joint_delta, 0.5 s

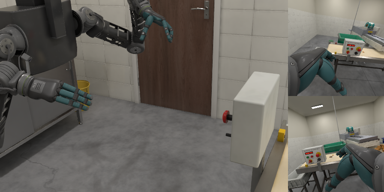R joints 4 25 31 131 59 -76 34, 492 -343 1099, 45 65 -62, 89 -34 30, 96, tips 15 -12 123, 21 106 124, 4 106 125, -13 107 122. L joints 31 50 -3 138 60 -91 79, 461 200 1149, 20 -62 -76, -96 -29 -1, 96, tips 15 12 123, 21 -106 124, 4 -106 125, -13 -107 122. Torso joints 320. Base. Camera 1108 -997 1482, -47 78 -40, 87 49 -6

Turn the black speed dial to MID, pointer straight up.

R507502494494497503501500 L508498494493497502497500 B528500500
